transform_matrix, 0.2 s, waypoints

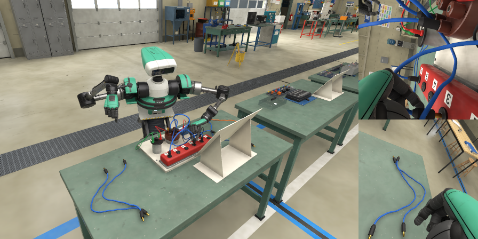R 466 -325 284, 1 1 -100, 99 -14 1, 16, tips 15 25 124, 16 68 125, 6 44 74, -10 40 66, -21 39 60. L 537 136 120, 60 -24 -76, 10 97 -22, 2, tips 10 -35 125, 15 -60 127, 6 -45 63, -10 -44 56, -22 -42 51. Base. Camera 1649 -332 917, -83 27 -48, 29 96 4
right matrix: 0.138 0.990 0.013 0.466 0.990 -0.138 0.011 -0.325 0.012 0.011 -1.000 0.284; gripper: 0.016; thumb: 0.015 0.025 0.124; index: 0.016 0.068 0.125; middle: 0.006 0.044 0.074; ring: -0.010 0.040 0.066; little: -0.021 0.039 0.060
left matrix: -0.793 0.103 0.601 0.537 -0.056 0.969 -0.240 0.136 -0.607 -0.224 -0.762 0.120; gripper: 0.002; thumb: 0.010 -0.035 0.125; index: 0.015 -0.060 0.127; middle: 0.006 -0.045 0.063; ring: -0.010 -0.044 0.056; little: -0.022 -0.042 0.051
base: 0.000 0.000 0.000

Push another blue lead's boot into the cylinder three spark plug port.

right matrix: 0.138 0.990 0.012 0.466 0.990 -0.138 0.010 -0.324 0.011 0.011 -1.000 0.284; gripper: 0.015; thumb: 0.015 0.026 0.124; index: 0.015 0.068 0.125
left matrix: -0.792 0.081 0.605 0.539 -0.102 0.960 -0.261 0.140 -0.602 -0.268 -0.752 0.119; gripper: 0.000; thumb: 0.016 -0.050 0.121; index: 0.018 -0.042 0.121; middle: 0.006 -0.045 0.064; ring: -0.010 -0.043 0.056
